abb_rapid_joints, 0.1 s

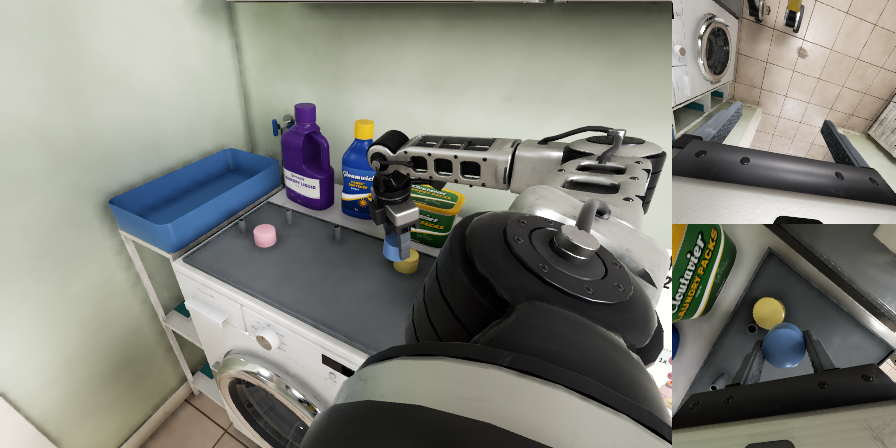R joints 101 111 -111 98 -105 86 124, 209 -613 96, -13 -13 -98, -71 71 0, 53. L joints 152 29 -120 90 -39 97 -130, 379 140 451, 0 0 -100, 0 100 0, 110. Torso joints 471. Base. Head -63 34. Camera 80 -79 513, 37 -74 -56, -89 -45 0
T_ROB_R: MoveAbsJ [101.3,111.3,-110.6,98.0,-104.7,86.3,123.9], vmax, fine, tool0;
T_ROB_R: g_MoveTo 53.2;
T_ROB_L: MoveAbsJ [151.6,28.6,-119.9,90.0,-38.9,97.3,-129.9], vmax, fine, tool0;
T_ROB_L: g_MoveTo 110.0;
Set_torso [471.2];
Set_base [0.0,0.0,0.0];
Set_head [-63.1,34.4];

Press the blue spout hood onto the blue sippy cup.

T_ROB_R: MoveAbsJ [100.2,119.9,-105.2,99.3,-105.9,88.9,114.9], vmax, fine, tool0;
T_ROB_R: g_MoveTo 39.7;
T_ROB_L: MoveAbsJ [151.7,28.6,-119.9,89.8,-38.9,97.4,-129.9], vmax, fine, tool0;
Set_torso [470.1];
